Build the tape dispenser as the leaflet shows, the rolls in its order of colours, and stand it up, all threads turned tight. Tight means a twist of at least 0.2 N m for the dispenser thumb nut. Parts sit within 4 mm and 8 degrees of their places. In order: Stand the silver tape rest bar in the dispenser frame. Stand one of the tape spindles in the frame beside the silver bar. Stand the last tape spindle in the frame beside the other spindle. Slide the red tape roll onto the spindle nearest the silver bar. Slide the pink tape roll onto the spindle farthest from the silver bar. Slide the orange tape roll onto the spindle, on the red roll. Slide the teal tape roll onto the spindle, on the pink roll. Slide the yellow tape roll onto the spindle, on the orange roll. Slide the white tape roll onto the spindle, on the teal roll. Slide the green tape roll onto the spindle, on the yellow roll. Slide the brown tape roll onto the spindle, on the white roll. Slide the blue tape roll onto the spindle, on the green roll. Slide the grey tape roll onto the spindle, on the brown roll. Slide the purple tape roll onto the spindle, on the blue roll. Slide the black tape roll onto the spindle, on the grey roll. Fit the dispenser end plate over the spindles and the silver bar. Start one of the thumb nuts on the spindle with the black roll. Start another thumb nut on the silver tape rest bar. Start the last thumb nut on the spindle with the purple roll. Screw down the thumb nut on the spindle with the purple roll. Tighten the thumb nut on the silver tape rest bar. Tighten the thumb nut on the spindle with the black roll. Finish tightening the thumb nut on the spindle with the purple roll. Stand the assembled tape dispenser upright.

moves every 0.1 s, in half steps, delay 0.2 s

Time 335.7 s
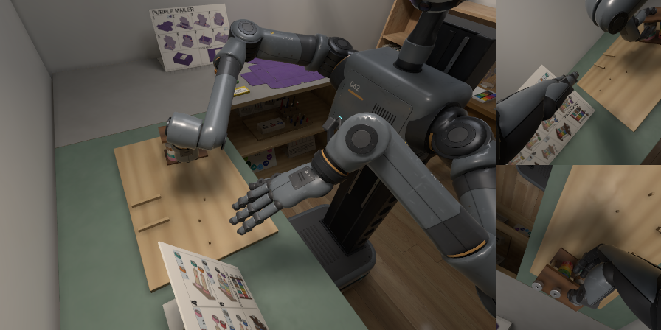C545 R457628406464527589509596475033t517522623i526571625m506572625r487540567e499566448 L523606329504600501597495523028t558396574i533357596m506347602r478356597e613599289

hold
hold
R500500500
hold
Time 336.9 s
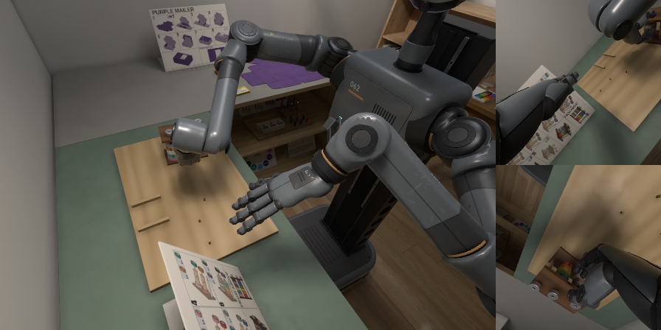C545 R457630406461525589509597477033t517522623i526571625m506572625r487540567e499567447 L523606329504600501597495523028t558396574i533357596m506347602r478356597e613599289

R483512546i500495500m500494500
R488508530t500503501i500495500m500494500
R495504513t500503501i500495500m500494500
Rt500504500i500495500m500494500
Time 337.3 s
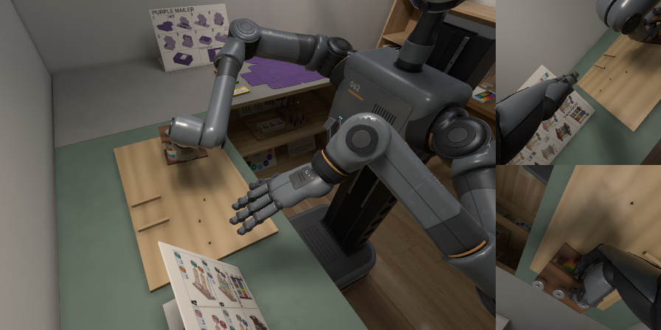C545 R455632414462526589510597476025t517525623i525567625m506567625r487540567e498567453 L523606329504600501597495523028t558396574i533357596m506347602r478356597e613599289

Rt500506500i500495500m500494500
Rt500506500i500495500m500494500
Rt500505500i499495500m500494500
Rt500506500i499494500m500496500
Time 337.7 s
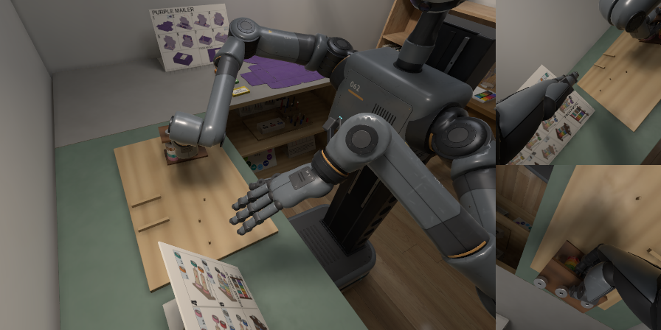C545 R454632415462526589510597476014t517529624i525561625m506560625r487540567e498567455 L523606329504600501597495523028t558396574i533357596m506347602r478356597e613599289

Rt500506500i499494500m500499499
Rt500502499i500498499m500497498
Rt501513495i499493497m500491496r500500499
Rt503524490i499487494m500485493r500500497
